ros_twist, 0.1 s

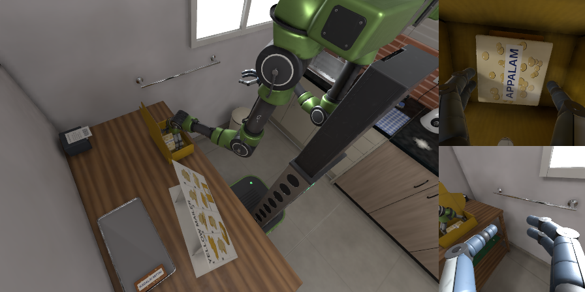R 492 -94 1126, 77 56 -31, 59 -81 0, 50, tips 0 -34 145, 12 33 147, -12 33 146. L 483 386 873, 0 11 -99, 100 0 0, 120, tips 0 69 145, 12 -68 146, -12 -69 147. Base. Camera -188 662 1834, 42 -41 -81, -58 -81 11

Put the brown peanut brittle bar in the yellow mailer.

right_twist: {linear: {x: 0.000, y: 0.000, z: 0.000}, angular: {x: 0.00, y: 0.00, z: 0.00}}
right_gripper: {position: 0.050}
right_thumb: {thumb_x: 0.000, thumb_y: 0.000, thumb_z: 0.000}
right_index: {index_x: 0.000, index_y: 0.000, index_z: 0.000}
right_middle: {middle_x: 0.000, middle_y: 0.000, middle_z: 0.000}
left_twist: {linear: {x: -0.004, y: -0.002, z: 0.052}, angular: {x: 0.00, y: 0.00, z: 0.00}}
left_gripper: {position: 0.120}
left_thumb: {thumb_x: 0.000, thumb_y: 0.000, thumb_z: 0.000}
left_index: {index_x: 0.000, index_y: 0.000, index_z: 0.000}
left_middle: {middle_x: 0.000, middle_y: 0.000, middle_z: 0.000}
cmd_vel: {linear: {x: 0.000, y: 0.000}, angular: {z: 0.00}}
